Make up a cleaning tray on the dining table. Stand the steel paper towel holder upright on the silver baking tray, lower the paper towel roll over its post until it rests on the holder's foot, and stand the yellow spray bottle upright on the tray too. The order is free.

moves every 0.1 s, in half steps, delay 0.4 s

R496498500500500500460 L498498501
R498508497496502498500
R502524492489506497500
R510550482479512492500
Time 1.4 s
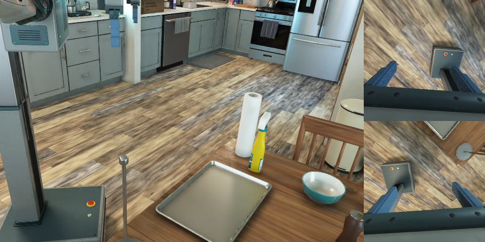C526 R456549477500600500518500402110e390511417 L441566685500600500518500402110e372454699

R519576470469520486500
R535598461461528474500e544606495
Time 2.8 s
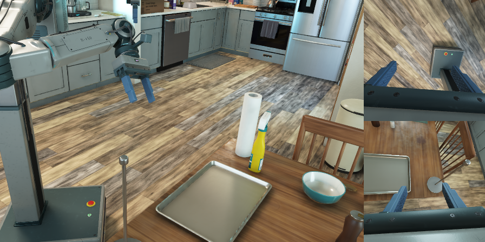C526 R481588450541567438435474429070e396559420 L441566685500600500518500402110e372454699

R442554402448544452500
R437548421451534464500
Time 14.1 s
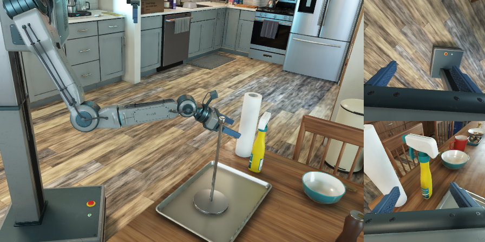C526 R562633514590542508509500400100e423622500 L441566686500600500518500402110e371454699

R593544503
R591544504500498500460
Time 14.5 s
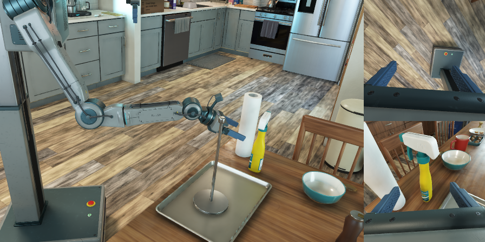C526 R571638514590542508509500400100e431618503 L441566686500600500518500402110e371454699

R543518502
R532512502500500500460
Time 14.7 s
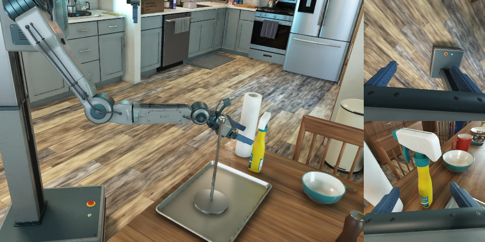C526 R579642515590542508509500400100e439613506 L442566686500600500518500402110e371454699

R517506501500500500463
hold
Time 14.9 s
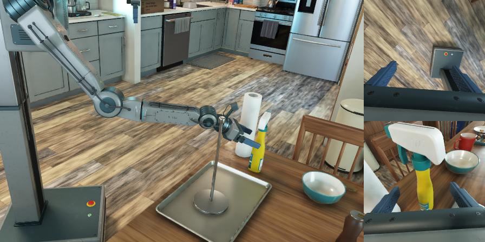C526 R585645515590542508509500400088e445607508 L442566686500600500518500402110e371454699

hold
hold
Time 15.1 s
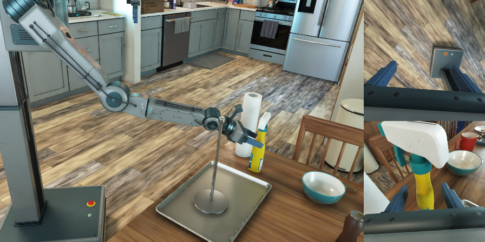C526 R588646516590542508509500400060e450603510 L441566686500600500518500402110e371454699

hold
hold
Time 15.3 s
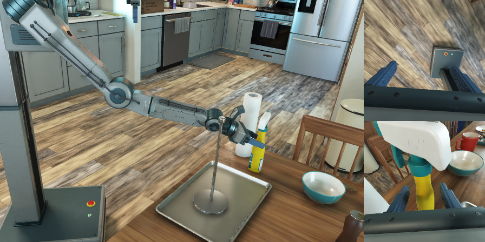C526 R589647516590542508509500400042e451601510 L441566686500600500518500402110e371454699

hold
hold
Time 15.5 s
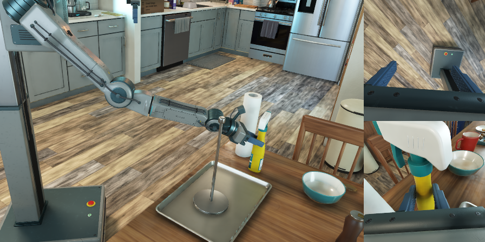C526 R589647516590542508509500400032e452601510 L441566686500600500518500402110e371454699

hold
R496494500
hold
R496492500
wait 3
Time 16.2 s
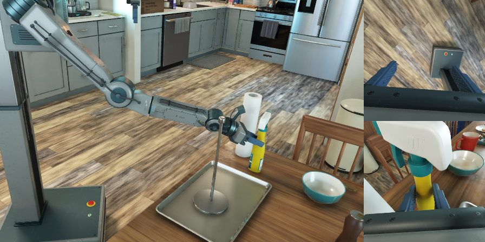C526 R589647516590542508509500400032e451601510 L441566686500600500518500402110e371454699

R496492500500500500495
hold
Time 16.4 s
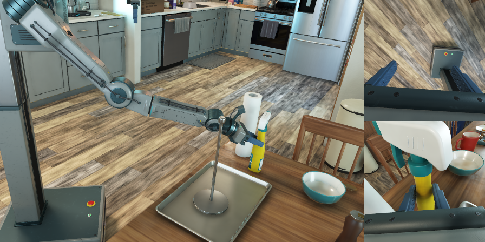C526 R589647516590542508509500400032e451601510 L441566686500600500518500402110e371454699

hold
hold
hold
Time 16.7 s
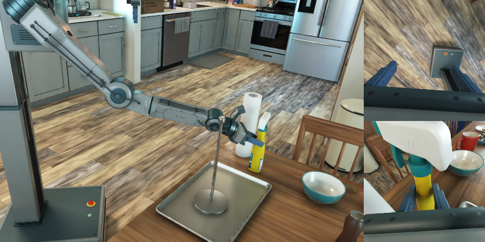C526 R589647516590542508509500400032e451601510 L442566686500600500518500402110e371454699

R496492500502500499504
R495486499
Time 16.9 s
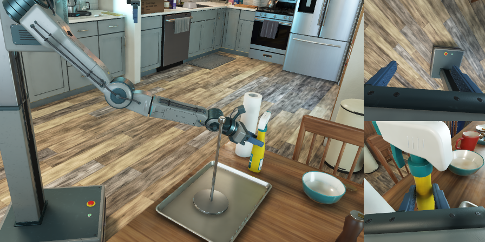C526 R589647516590543508509500400032e451601510 L442566686500600500518500402110e371454699

R495474499
R495458499499500498500
R495440499
R487436494
